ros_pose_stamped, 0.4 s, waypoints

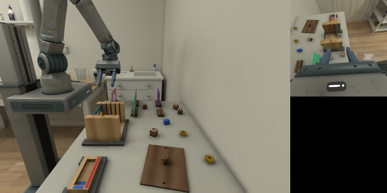R 381 -154 161, 0 -74 -67, -100 0 0, 50. Base. Camera 564 -781 316, -1 95 -32, 100 1 1
pose: {position: {x: 0.3808, y: -0.1544, z: 0.1610}, orientation: {x: 0.648, y: -0.645, z: 0.287, w: 0.286}}
gripper: {position: 0.0503}
base: {forward: 0.0000, left: 0.0000, turn_left: 0.000}

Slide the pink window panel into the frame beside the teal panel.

pose: {position: {x: 0.3791, y: -0.0459, z: 0.1318}, orientation: {x: 0.650, y: -0.651, z: 0.278, w: 0.277}}
base: {forward: -0.0001, left: 0.0000, turn_left: 0.000}
